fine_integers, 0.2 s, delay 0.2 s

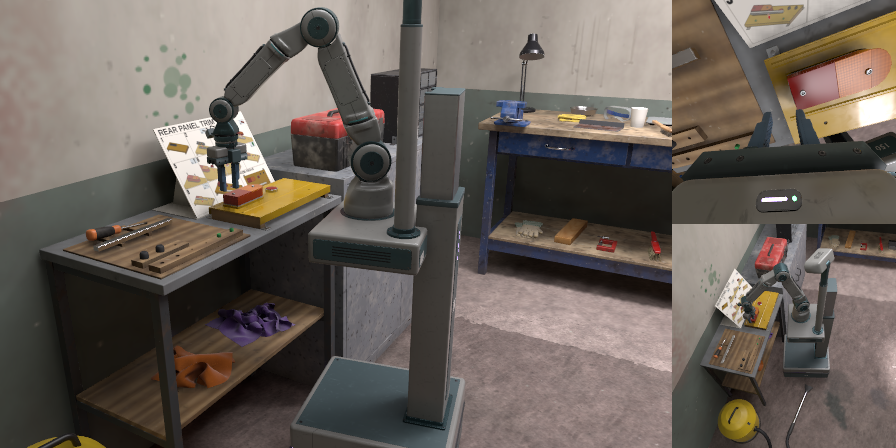R 457 103 966, -1 0 -100, -43 -90 1, 34. Base. Camera -361 1606 1433, 29 -90 -33, -95 -31 0
45660,10323,96622,30600,-6857,-89,3361,0,0,0

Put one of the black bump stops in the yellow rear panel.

46990,20166,96626,30998,-5014,-57,3361,-1,0,-2
